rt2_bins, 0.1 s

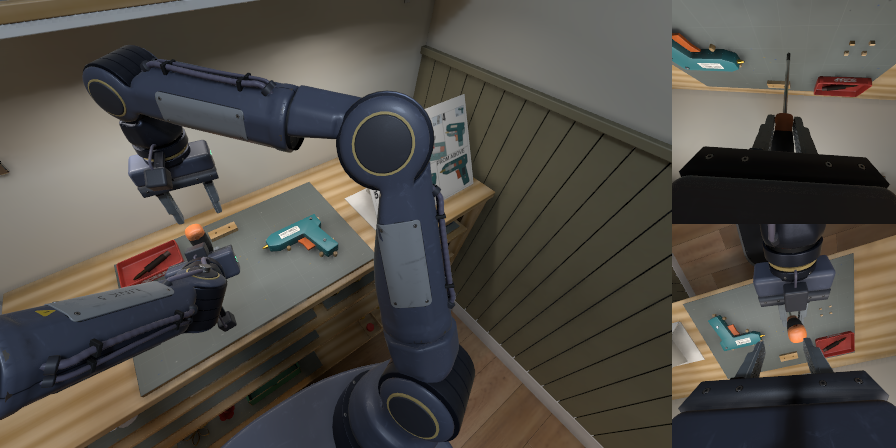R 473 -3 1109, 1 0 -100, 10 99 0, 55. L 469 18 987, 80 -8 -60, 8 100 -3, 26. Base. Camera 40 -38 1487, 56 -33 -76, -50 -87 0

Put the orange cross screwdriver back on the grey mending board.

0 127 109 129 128 128 128 128 126 132 124 119 139 141 255 128 128 128
